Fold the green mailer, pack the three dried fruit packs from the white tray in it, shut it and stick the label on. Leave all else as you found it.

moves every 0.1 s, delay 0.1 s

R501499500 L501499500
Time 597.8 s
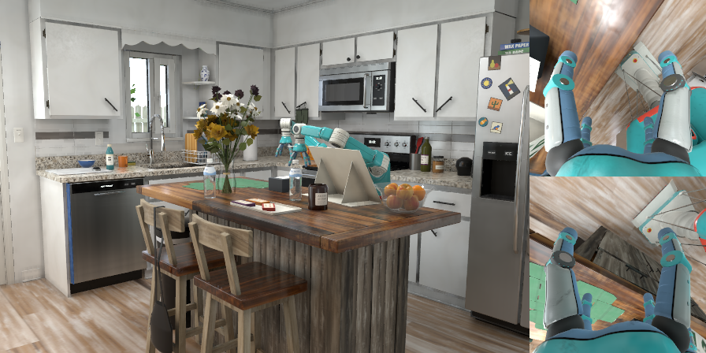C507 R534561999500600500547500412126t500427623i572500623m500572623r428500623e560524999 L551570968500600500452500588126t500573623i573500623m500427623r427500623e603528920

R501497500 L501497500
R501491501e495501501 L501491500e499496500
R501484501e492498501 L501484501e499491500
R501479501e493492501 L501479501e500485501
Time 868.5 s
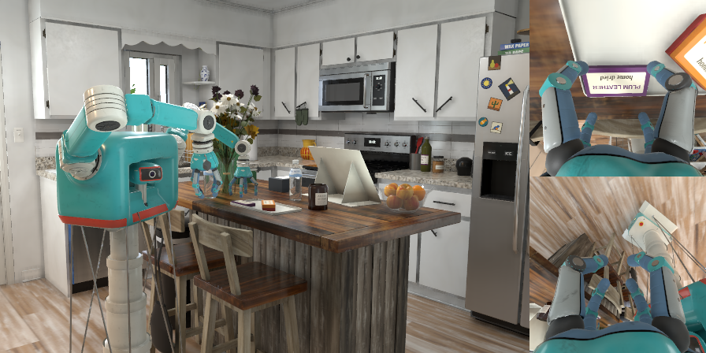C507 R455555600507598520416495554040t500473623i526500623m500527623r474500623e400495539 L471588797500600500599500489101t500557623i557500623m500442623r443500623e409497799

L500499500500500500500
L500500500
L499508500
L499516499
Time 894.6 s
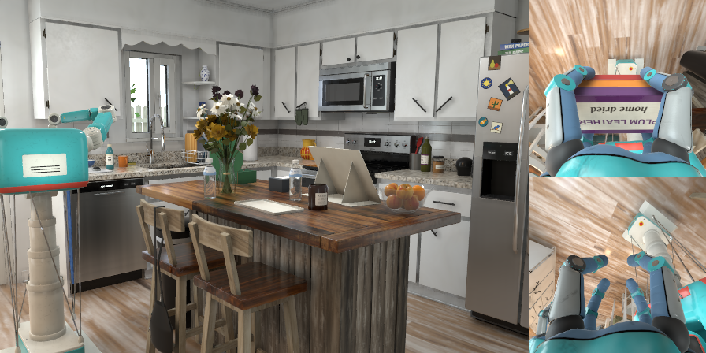C507 R190555927484598488537494407040t500473623i526500623m500527623r474500623e271495945 L136561901500600500518500598078t500548623i548500623m500456623r456500623e097512841

Li479503497m495522496r525503495
L500497499i479503497m495522496r525503495
R495499498 Li479503497m495522496r525503495
Li479503497m495522496r525503495
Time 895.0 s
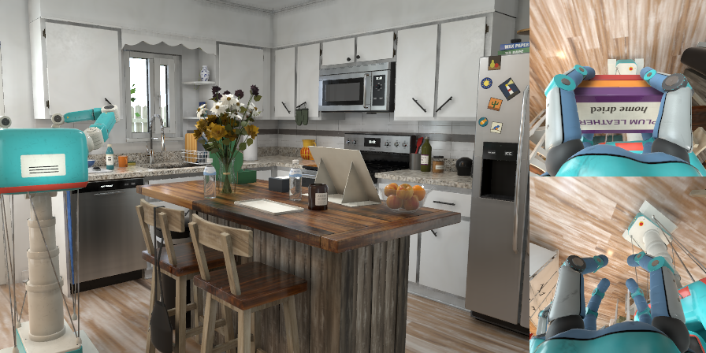C507 R188555926484598488539495408040t500473623i526500623m500527623r474500623e269495946 L135561898500600500516500599078t500548623i548500623m500456623r456500623e097512838

Li479503497m495522496r525503495
Li479503497m495522496r525503495
Li479503497m495522496r525503495
Li479503497m495522496r525503495
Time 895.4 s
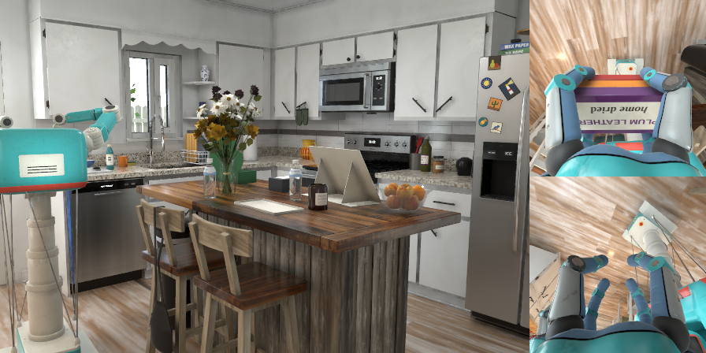C507 R194555927483598488533495406040t500473623i526500623m500527623r474500623e275495942 L140561902500600500521500598078t500548623i548500623m500456623r456500623e098512844

R498499500 L498499500i479503497m495522496r525503495 B503500498
Li479503497m495522496r525503495 B512501487
Li479503497m495522496r525503495 B524501491
Li479503497m495521496r525503495 B536501502
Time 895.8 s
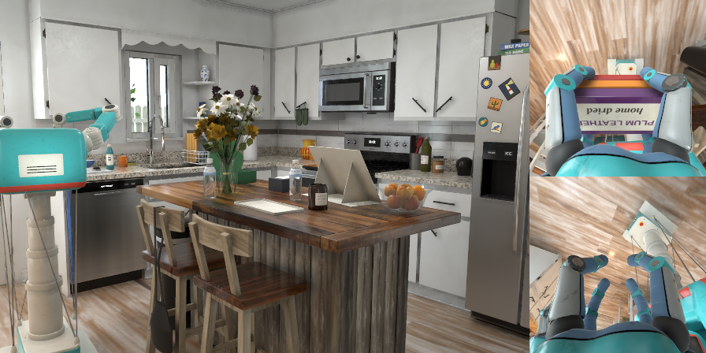C507 R187555934483598488536495407040t500473623i526500623m500527623r474500623e268495949 L133561908500600500519500598078t500548623i548500623m500456623r456500623e094512847

Li479503497m495522496r525503495 B545500483
Li479503497m495522496r525503495 B548499483
Li479503497m495521496r525503495 B545499485
Li479503497m495521496r525503495 B536498489
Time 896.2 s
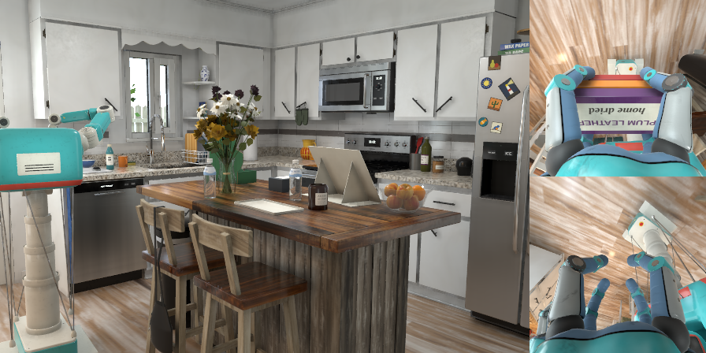C507 R177556951483598488534494406040t500473623i526500623m500527623r474500623e259495965 L122561926500600500520500598078t500548623i548500623m500456623r456500623e082512865

Li479503497m495521496r525503495 B523498491
Li479503497m495521496r525503495
Li479503497m495521496r525503495 B507497494
Li479503497m495521496r525503495 B511497490
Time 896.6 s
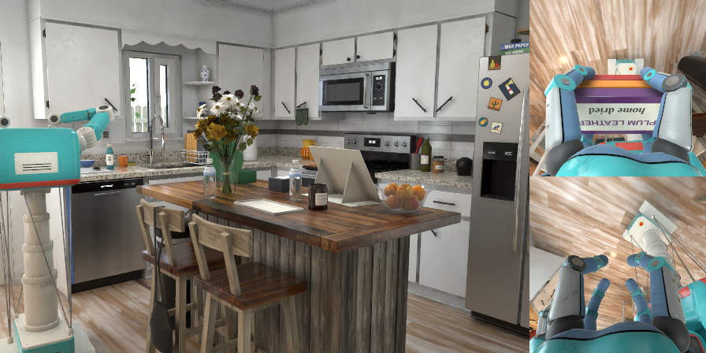C507 R177555954483598489532495405040t500473623i526500623m500527623r474500623e257495969 L122561930500600500522500598078t500548623i548500623m500456623r456500623e079512873

Li479503497m494521496r525503495 B516496484
Li479503497m494521496r525503495 B522496478
R502500501 L502499501i479503497m494521496r525503495 B527495476
Li479503497m494521496r525503495 B533494476
